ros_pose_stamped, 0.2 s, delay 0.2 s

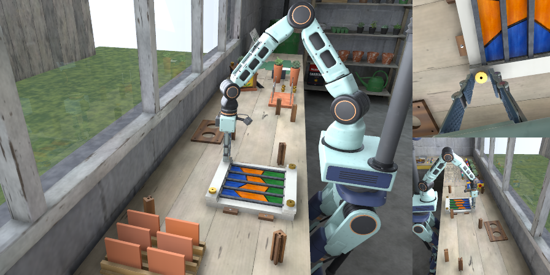R 465 13 67, 1 -1 -100, -11 99 -1, 37. Base. Camera 243 1169 708, 24 -87 -43, -96 -27 1
pose: {position: {x: 0.4652, y: 0.0127, z: 0.0671}, orientation: {x: -0.053, y: 0.999, z: -0.003, w: 0.003}}
gripper: {position: 0.0371}
base: {forward: 0.0000, left: 0.0000, turn_left: 0.000}

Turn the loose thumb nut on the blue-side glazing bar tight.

pose: {position: {x: 0.4655, y: 0.0133, z: 0.0671}, orientation: {x: -0.023, y: 1.000, z: -0.003, w: 0.003}}
gripper: {position: 0.0181}
base: {forward: 0.0000, left: 0.0002, turn_left: 0.000}
